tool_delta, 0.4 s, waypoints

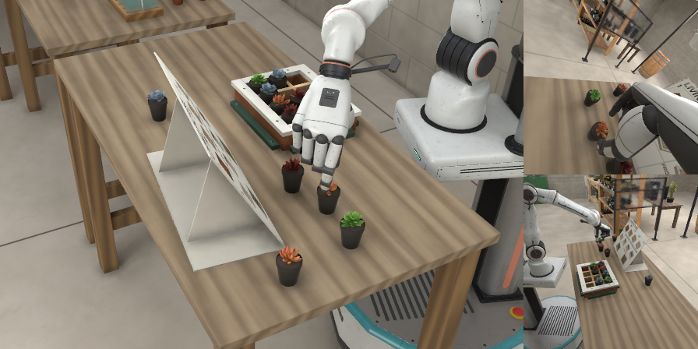R 154 809 1093, 0 100 -1, -29 -1 -96, 40, tips 22 23 177, 21 109 178, 9 61 105, -14 57 94, -30 55 85. Base. Camera 914, 1 60 80, 100 -1 0

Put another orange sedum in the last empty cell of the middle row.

R501499530500500500485t499510500i500489500m499500501r500501499l501500499 B500500500
